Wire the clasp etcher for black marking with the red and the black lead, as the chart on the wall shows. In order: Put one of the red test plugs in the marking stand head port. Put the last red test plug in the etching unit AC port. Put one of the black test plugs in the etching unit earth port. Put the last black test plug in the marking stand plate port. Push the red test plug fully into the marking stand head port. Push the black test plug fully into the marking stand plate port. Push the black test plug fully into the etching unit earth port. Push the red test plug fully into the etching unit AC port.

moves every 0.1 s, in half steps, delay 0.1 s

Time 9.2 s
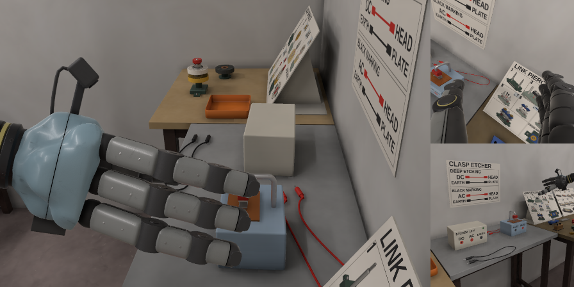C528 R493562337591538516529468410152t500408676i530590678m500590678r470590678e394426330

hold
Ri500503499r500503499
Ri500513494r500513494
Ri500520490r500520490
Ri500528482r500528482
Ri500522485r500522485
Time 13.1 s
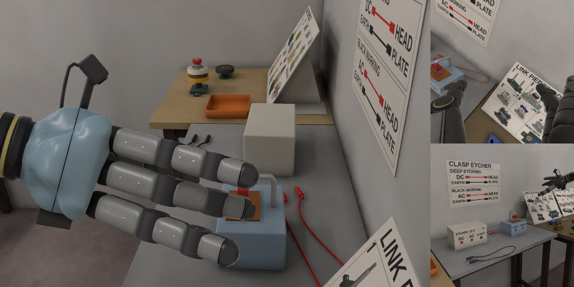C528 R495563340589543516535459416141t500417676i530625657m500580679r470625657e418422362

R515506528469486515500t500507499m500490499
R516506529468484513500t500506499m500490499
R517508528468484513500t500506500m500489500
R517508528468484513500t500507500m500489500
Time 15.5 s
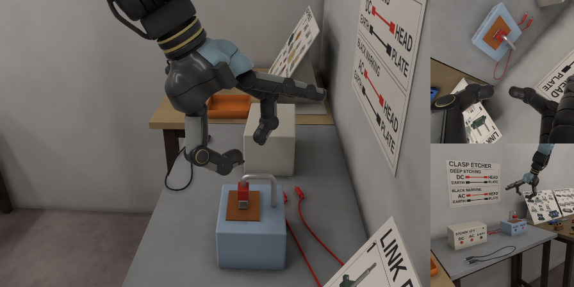C528 R511574382544590503572462558026t500473658i530625657m500522660r470625657e416418398

R509512539482468507500t500501500m500498500
R511512538485466507500t500501501i500502498m500503502r500502498
R511512538485466507500
R509512537486466506500i500501500r500501500
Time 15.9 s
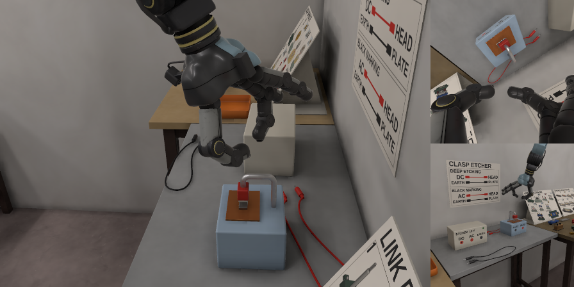C528 R514577390539592502556475579023t500474658i530624657m500521660r470624657e419421408

R511512538485466505500t500501500m500501500
R512514537486466506500
R511514538487464504500
R512516537487464504500
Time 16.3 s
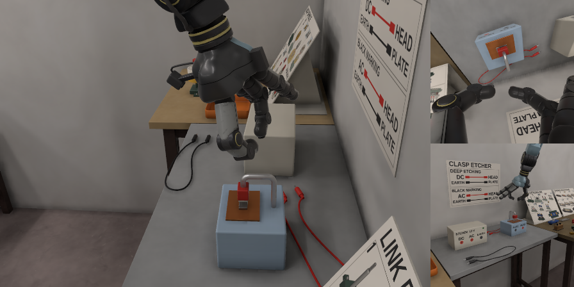C528 R516580399534594501534486593024t500475658i530625657m500522660r470625657e423424414

R513516535487464504500
R513516535489468503500
R510514530492470503500
R509510522493474502500
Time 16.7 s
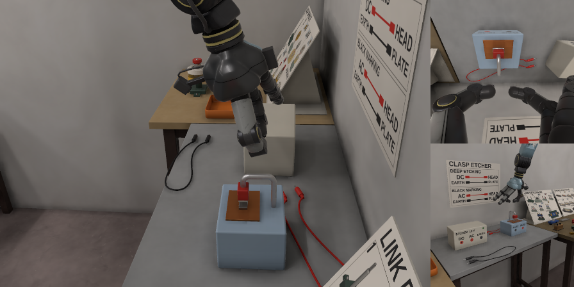C528 R519583407531595501509496599024t500475658i530625657m500522660r470625657e426427418

R507510518494480503500
R504508513496488501500
R503502506
hold
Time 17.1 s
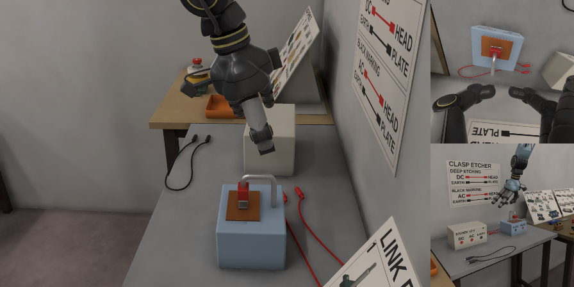C528 R520585410530595501496500600024t500475658i530625657m500522660r470625657e428428419

hold
R506506506499492501500
R510514513496484501500
R514520517494478500500
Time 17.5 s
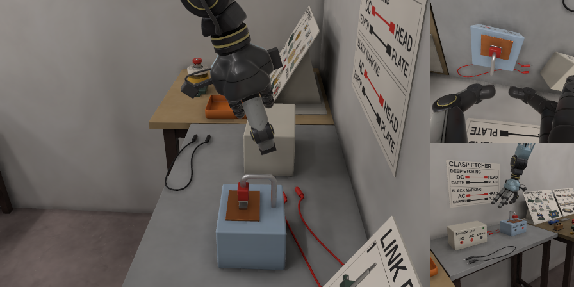C528 R521586411529596501492501600024t500475658i530625657m500522660r470625657e430429419

R516524521494472500500
R519526521492468500500e527520501
R519528521492466500500e528522505
R516530527493466502500
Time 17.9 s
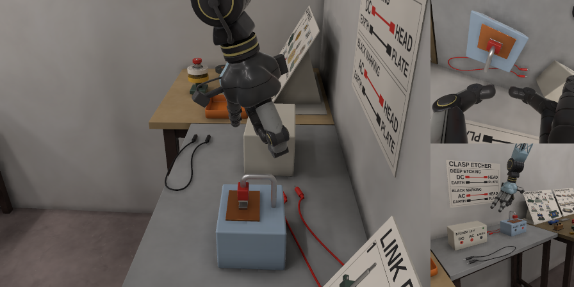C528 R524591415529596502471507595024t500475658i530625657m500522660r470625657e435433420

R516528524493466502500
R515530522493464502500
R515530525493464502500
R515530525492466503500
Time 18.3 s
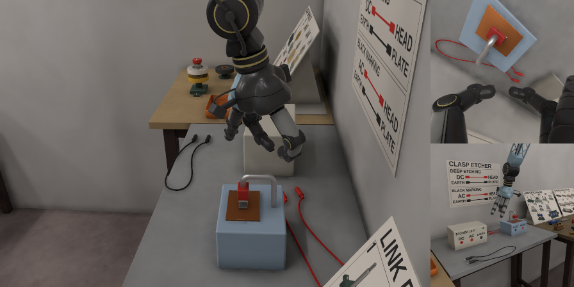C528 R528598421526596504447512584024t500475658i530625657m500522660r470625657e442438419

R515530525492466503500
R516530524493466504500
R517530522493466504500
R516530524492466506500
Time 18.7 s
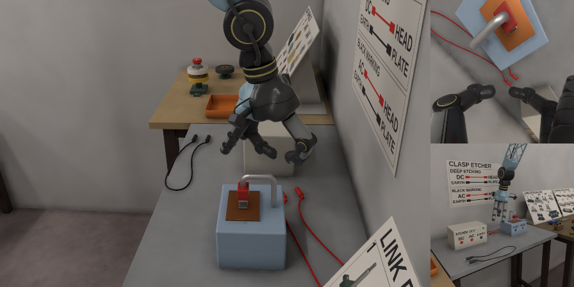C528 R531605426522597504426514566024t500475658i530625657m500522660r470625657e448444420

R519530527493466507500
R522528524494466509500e531534508
R523528519494466509500e531536505
R523526522494466509500e534536494
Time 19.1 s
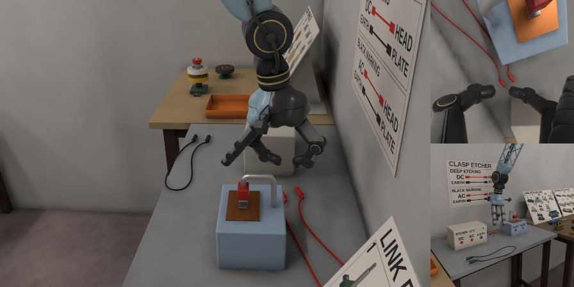C528 R535611431516599503411513544024t500475658i530625657m500522660r470625657e455452422

R524526521494466509500e536536482
R526526517496466510500e539538474
R526526517497466511500e541542470
R523524517496468513500e540544467
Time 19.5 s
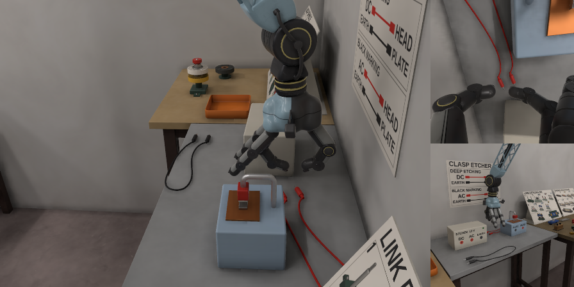C528 R540617436508600502402507519024t500475658i530625657m500522660r470625657e464460418

R523522514496470513500e539546465
R519520510497474511500e536544465
R514518508500478511500e532540464
R509514506502484510500e525534471
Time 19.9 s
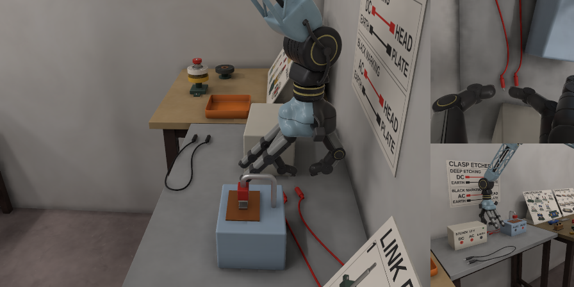C528 R544622439498600500400498497024t500475658i530625657m500522660r470625657e471470410

R504510501500488508500e518526478
Re510512487
R499502501
hold
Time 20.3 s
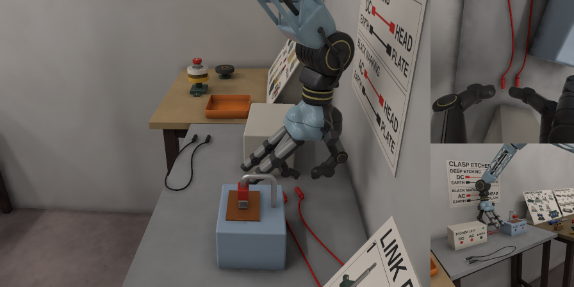C528 R545623439493600499401493489024t500475658i530625657m500522660r470625657e474473408

hold
R499512501e507510490
R496528501e514522483
R496538501e514526488
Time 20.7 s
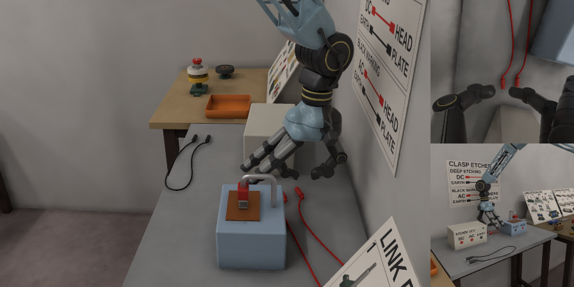C528 R545625439493600499401493490024t500475658i530625657m500522660r470625657e475476406

R497538503
R497536503
R497530500
R497522500
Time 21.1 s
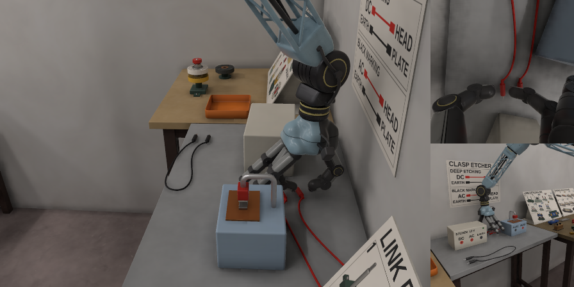C528 R544633440493600499401493490024t500475658i530625657m500522660r470625657e478481406

R497516500
hold
hold
Rm500502502
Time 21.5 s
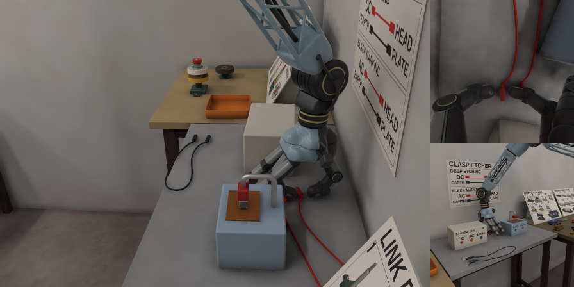C528 R544636440493600500401493490022t500475658i530625657m500521659r470625657e478482406

hold
Rt500502500m500500502
R500506500t500505500m500497501
R500508500t500505500m500496501
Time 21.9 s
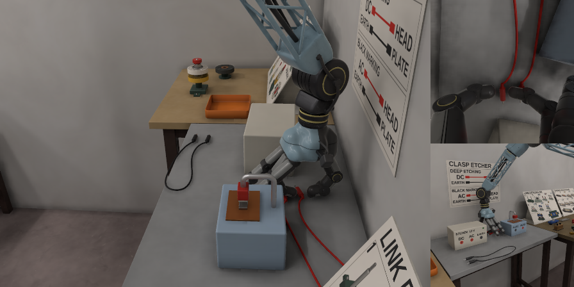C528 R544636440493600500401493490021t500476658i530625657m500521659r470625657e478482406

R497508500t500505500m500496501
Rt500504500m500497501
Rt500503500m500497501
Rt500503500m500497502
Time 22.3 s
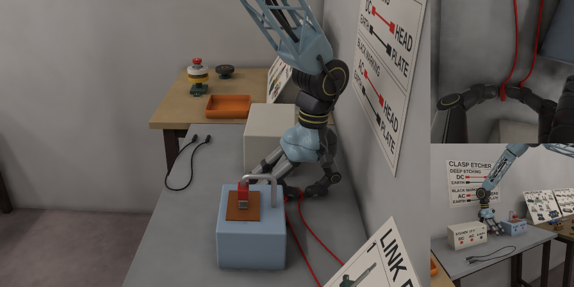C528 R544636440493600500401493490010t500481658i530625657m500515658r470625657e478482406

Rt500504500m500497502
Rt500504500m500502502
Rt500502498m500498499
Ri500498502m500497498r500498502
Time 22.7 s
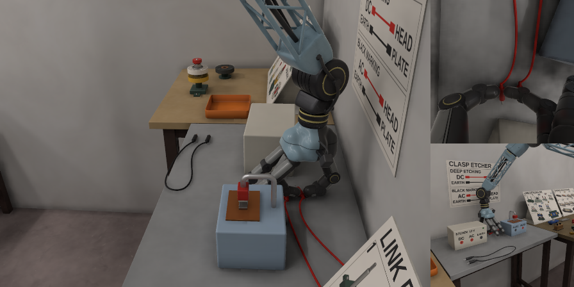C528 R544636440492600500401492490006t500484658i530625657m500513659r470625657e478482406

Rt500502498i500497503m500495498r500497503
hold
Ri500497503m500495499r500497503
Rt500503499i500497502m500494499r500497502
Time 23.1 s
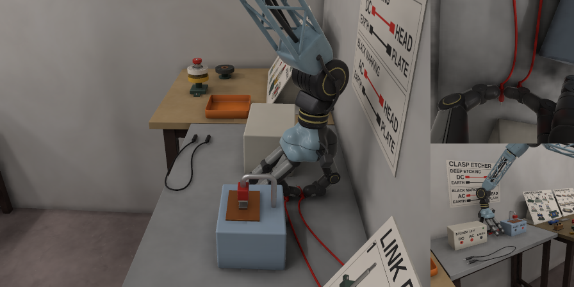C528 R544636440492600500401492490005t500484657i530622660m500512658r470622660e478482406

Ri500497502r500497502
hold
R500506500i500502498m500494498r500502498
R500498500i500504497r500504497
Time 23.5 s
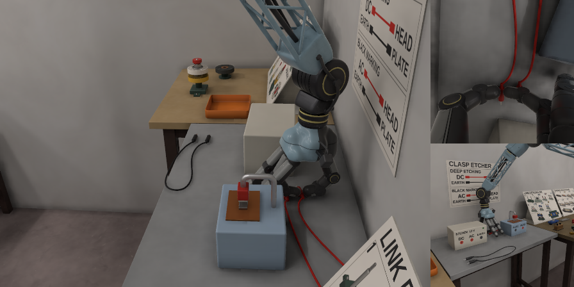C528 R544636440492600500401492490004t500484657i530614666m500512659r470614666e478482406

R501486499
R501470499
R501458499t500505498m500493496
R500458500
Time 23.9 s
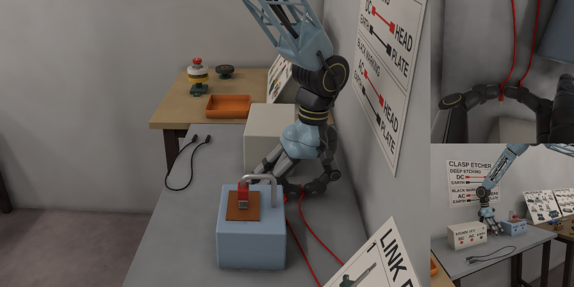C528 R544631440493600500401493490004t500484658i530618663m500511660r470618663e477478405

R500466500m500491495
R500480500t500506498i500499501r500499501
Rt500506497m500490494
hold
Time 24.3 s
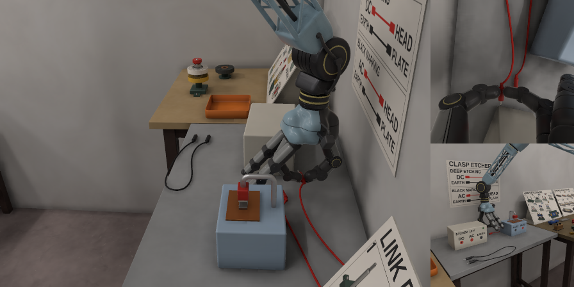C528 R544625440493600500401493490004t500484658i530618663m500511660r470618663e475475405

Rt500507496i500498501m500488493r500498501
Ri500505496m500487493r500505496
hold
Ri500508493r500508493
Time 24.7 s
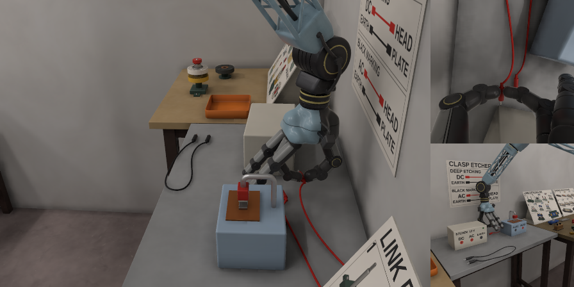C528 R544625440493600500401493490004t500484658i530619662m500511660r470619662e475475405

hold
Ri500505496r500505496
hold
hold
hold
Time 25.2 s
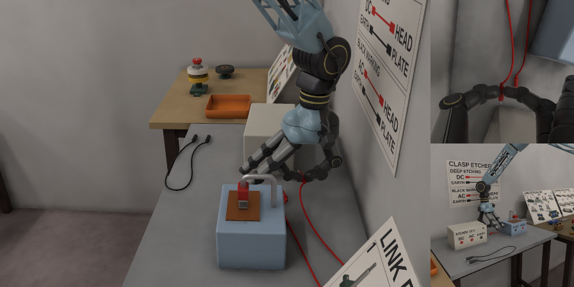C528 R544625440493600500401493490004t500484658i530625657m500511660r470625657e475475405

hold
hold
R497494500501508496500
R493488499503514489500
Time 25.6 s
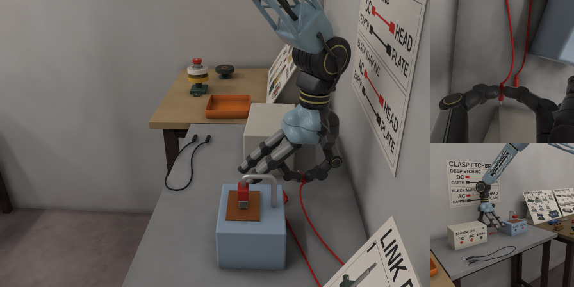C528 R544625440494600500400494492004t500484658i530626655m500511660r470626656e475474405

R480482500504518484500
R468482502505524483500
R453480502508528483500
R441478504510528481500
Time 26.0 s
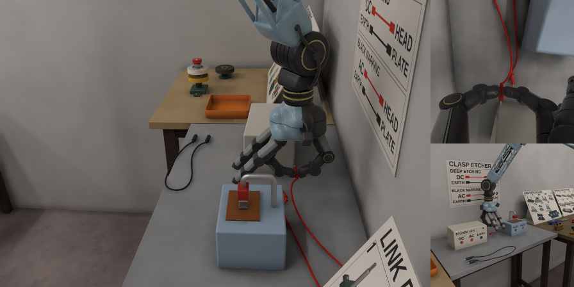C528 R538622440507600504401506509004t500484658i530626655m500511660r470626655e467462406

R429478504510530481500
R421480504510532484500
R415482504508532489500
R412482501507532490500
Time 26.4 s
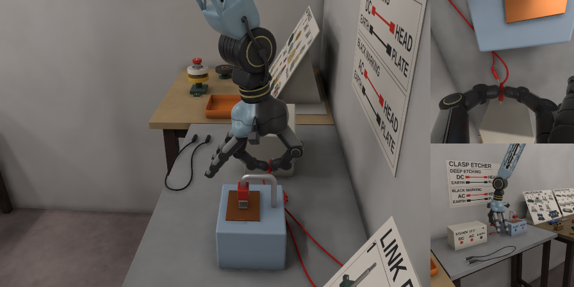C528 R522617441521597509407517533004t500484658i530626655m500511660r470626655e455449413

R414484500508534491500
R415486496510534496500
R419490489510534498500
R426494484508536500500
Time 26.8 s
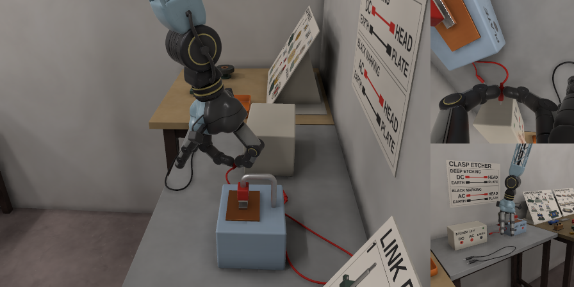C528 R503614440528596510420517557004t500484658i530626655m500511660r470626655e444440420

R433496480507536504500
R440500473510534507500
R450502463511532508500
R455504457512532511500
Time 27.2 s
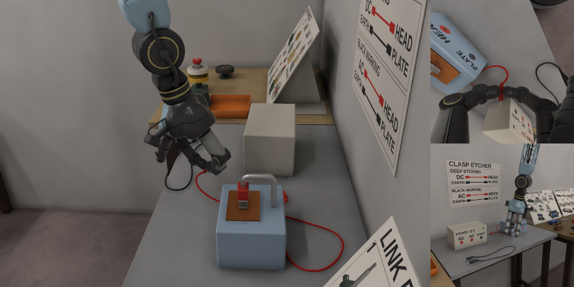C528 R490614434527596510438510577004t500484658i530626655m500511660r470626655e441436417

R465508455512530514500
R472510454513526513500
R478510454513524513500
R482508458512522511500
